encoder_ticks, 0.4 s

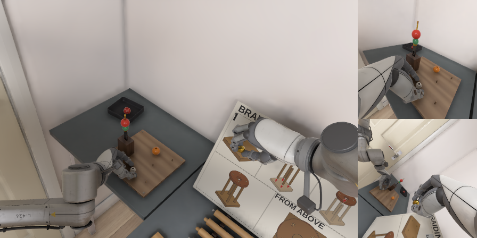R joints 49 89 -53 115 141 -26 -74, 600 -293 271, 41 34 -85, 21 87 45, 8, tips 17 39 134, 25 64 135, 7 63 135, -11 47 60. L joints 23 17 -59 98 -22 -73 128, 612 -2 26, 44 -50 -74, -75 -66 0, 15, tips 15 -29 134, 17 -73 135, 7 -47 80, -11 -43 71. Torso joints 784. Base. Camera 128 -263 737, 72 20 -67, 35 -93 10
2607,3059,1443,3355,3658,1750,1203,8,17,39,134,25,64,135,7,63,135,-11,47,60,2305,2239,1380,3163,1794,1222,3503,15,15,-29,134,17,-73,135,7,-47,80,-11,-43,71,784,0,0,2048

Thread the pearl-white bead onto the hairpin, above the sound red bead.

2608,3058,1443,3353,3658,1749,1203,0,18,46,132,24,58,133,7,61,134,-11,47,60,2306,2238,1380,3159,1793,1223,3504,9,16,-33,134,16,-69,135,7,-47,81,-11,-43,72,783,0,0,2048
